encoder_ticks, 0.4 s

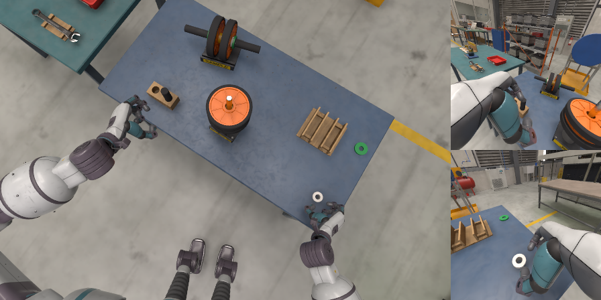R joints -11 49 -3 133 -3 -71 124, 467 -398 53, 49 26 -83, 34 -94 -9, 28, tips 24 25 133, 24 92 135, 8 55 93. L joints 39 70 -27 136 34 -65 104, 614 264 300, 33 -51 -80, -84 -54 0, 29, tips 24 -24 133, 24 -92 135, 8 -54 93. Torso joints 505. Camera 408 -39 1154, 18 5 -98, 21 -98 -1
1919,2606,2011,3557,2014,1242,3453,28,24,25,133,24,92,135,8,55,93,2495,2842,1736,3590,2435,1312,3228,29,24,-24,133,24,-92,135,8,-54,93,505

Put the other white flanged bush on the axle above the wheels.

1898,2603,2003,3547,1935,1252,3450,28,24,24,133,24,92,135,8,55,93,2497,2841,1737,3591,2436,1311,3227,30,24,-23,134,24,-92,135,8,-54,93,505
